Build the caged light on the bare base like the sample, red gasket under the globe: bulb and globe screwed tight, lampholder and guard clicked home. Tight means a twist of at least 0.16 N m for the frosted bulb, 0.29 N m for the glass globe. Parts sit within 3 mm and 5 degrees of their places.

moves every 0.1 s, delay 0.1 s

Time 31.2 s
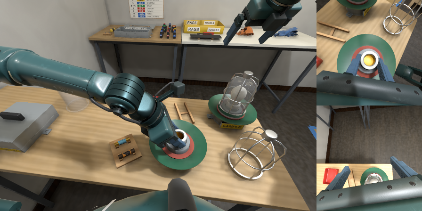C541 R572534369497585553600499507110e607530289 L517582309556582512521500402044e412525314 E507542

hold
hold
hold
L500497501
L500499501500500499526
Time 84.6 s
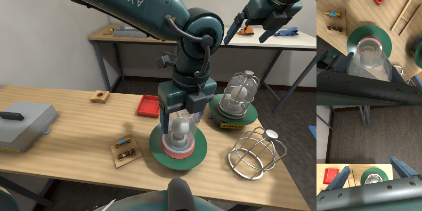C541 R572533369497585553600499508110e607530289 L516569309499600500593501537083e448483299 E507542

L500505500500522500500
L500501499500542500500e494512511
L500501500500552500500
L499501500500554500500
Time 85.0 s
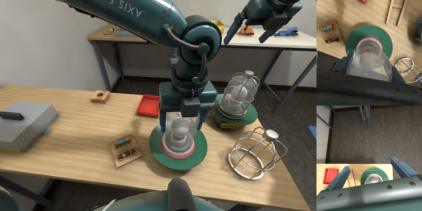C541 R572533369497585553600499508110e607530289 L516570308499600500600501497083e447486302 E507542

L499501500500553500500
L499502500500553500500e494516512
L499502500500553500500
L499502500500553500500
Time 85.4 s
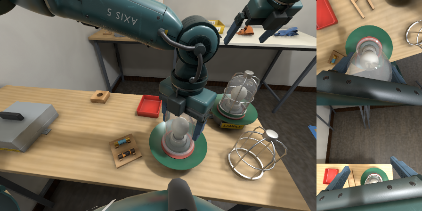C541 R572533369497585553600499508110e607530289 L516571309499600500568501426083e444494308 E507542

L499502500499554500500
L498502500499554500500e496516509
L498502501499553500500
L498502501499553500500
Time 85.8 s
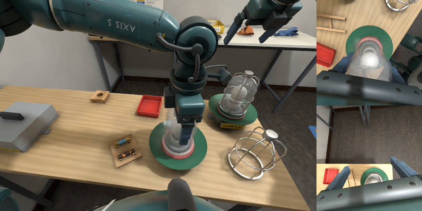C541 R572534369497585553600499508110e607530289 L516571309499600500495500400083e442501312 E507542

L498502501499553500500
L498502501499553500500e498514506
L498502501499553500500
L498502501499554500500
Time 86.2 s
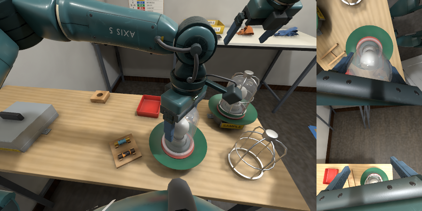C541 R572533369497585553600499507110e607530289 L516571309500600500425500434083e441507315 E507542

L498502501499553500500
L498502501499553500500e499513505
L498502501499553500500
L498502501499554500500
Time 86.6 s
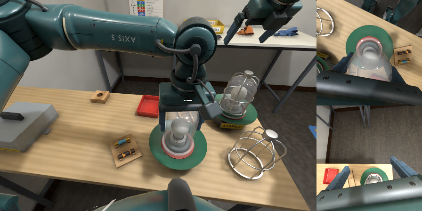C541 R572533369497585553600499508110e607530289 L516571309499600500400499507083e441513317 E507542

L498502501499553500500e501511503
L498502501499553501500
L498502501499553501500
L498503501499550501500
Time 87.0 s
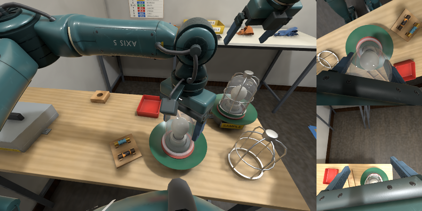C541 R572533369497585553600499508110e607530289 L516571309499600500435499576083e441518319 E507542

L498502501499532501500
hold
hold
hold
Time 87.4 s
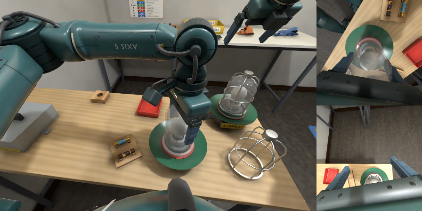C541 R572533369497585553600499508110e607530289 L516571309499600500469499595083e442521320 E507542

L498502501499500501515
L498501501499496501500e500496499
L499500501499478501500
L500498500500459500500
L500499500500450500500
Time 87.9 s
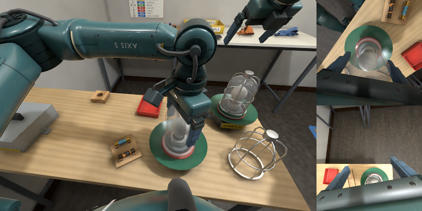C541 R572533369497585553600499508110e607530289 L516571309499600500456500590098e442519319 E507542

L499500500500448500500e498489497
L499500500500447501500
L500499500500447501500
L500500500500448500500e499488496
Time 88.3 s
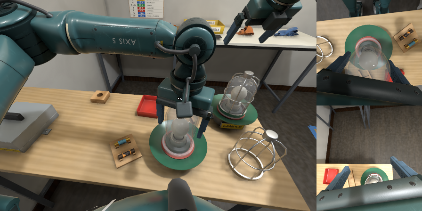C541 R572534369497585553600499508110e607530289 L515571309499600499406499535098e441515318 E507542

L500500499500448500500
L500499499500448500500
L500500499500448500500
L500500500501448500500e500484493
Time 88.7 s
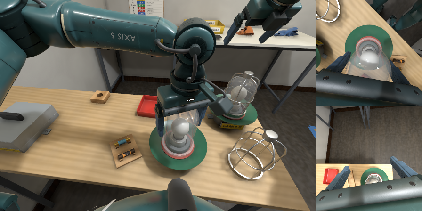C541 R572534369497585553600499508110e607530289 L516571309499600499409499459098e441511317 E507542

L500500500500448500500
L500499499500448500500
L500499500500448501500
L501499500500449501500e504484492
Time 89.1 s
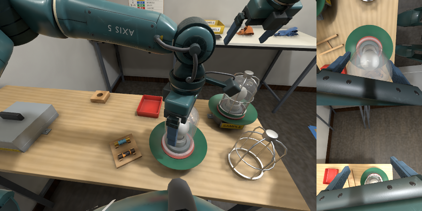C541 R572533369497585553600499508110e607530289 L515571309500600499463499407098e441505314 E507542

L501500500500448500500
L500500499501448500500
L500500500500448500500
L501499500500448500500e506483489
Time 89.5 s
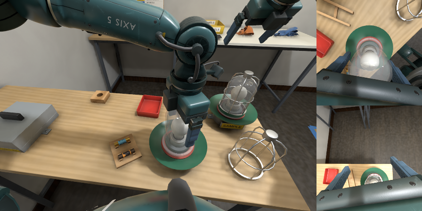C541 R572533369497585553600499508110e607530289 L516571309499600500539500408098e442498310 E507542

L500499500500448501500
L500500500500448501500
L500500500500448500500
L500500500501449500500e508482485
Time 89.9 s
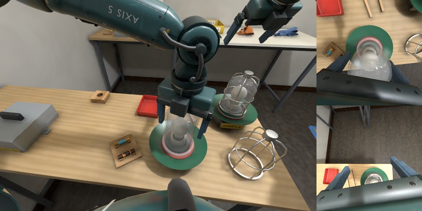C541 R572534369497585553600499508110e607530289 L516571309499600500596501471098e445490304 E507542

L500499500500449500500
L501499500500448500500
L500500500500451501495
L500501500500470501500
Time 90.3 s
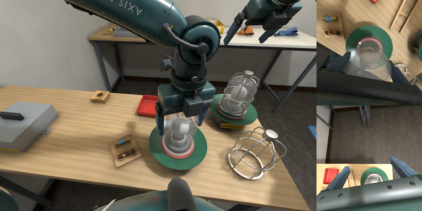C541 R572534369497585553600499508110e607530289 L516571309499600500593501537098e448484299 E507542

L500502500500489500500
L500503500
L500503500500504500500
L500502500500522500500
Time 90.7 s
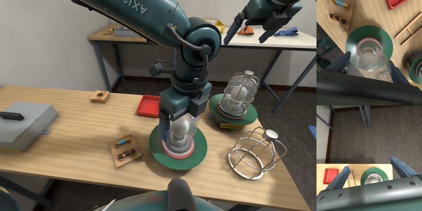C541 R572534369497585553600499508110e607530289 L516571309498600500579501561098e450482297 E507542

L500501500500541500495
L499501500500550500500
L500501500500552500495e491515514
L500500500500552499500
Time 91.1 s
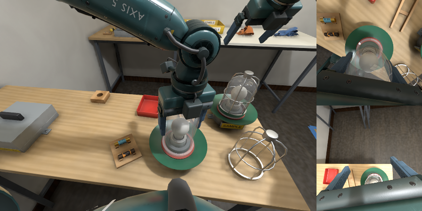C541 R572534369497585553600499508110e607530289 L516572309498600500599501515088e448487302 E507542

L500501500499552500495
L499501500500552500500
L499501500500552500495e494515510
L499501500500552500500
